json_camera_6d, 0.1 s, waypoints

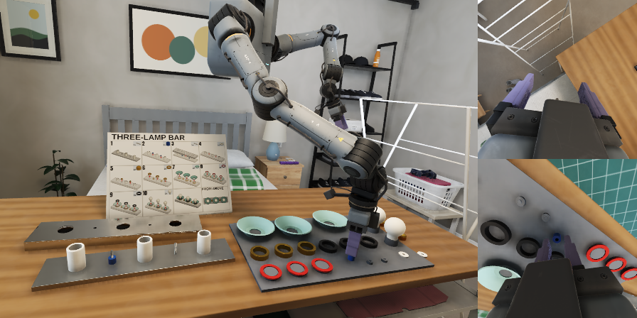R 313 245 743, -8 96 25, -49 18 -85, 28. L 517 -146 1333, 42 89 15, -44 35 -82, 91. Base. Camera 446, 8 -96 -26
{"right": {"position": [0.313, 0.245, 0.743], "rotation": [0.869, 0.193, -0.456, -0.488, 0.184, -0.853], "gripper": 0.028}, "left": {"position": [0.517, -0.146, 1.333], "rotation": [0.792, -0.277, -0.544, -0.444, 0.351, -0.824], "gripper": 0.091}, "base": [0.000, 0.000, 0.000]}

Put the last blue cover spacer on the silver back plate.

{"right": {"position": [0.314, 0.256, 0.746], "rotation": [0.870, 0.192, -0.455, -0.487, 0.185, -0.853], "gripper": 0.028}, "left": {"position": [0.517, -0.146, 1.333], "rotation": [0.791, -0.274, -0.547, -0.445, 0.354, -0.822], "gripper": 0.091}, "base": [0.000, 0.000, 0.000]}
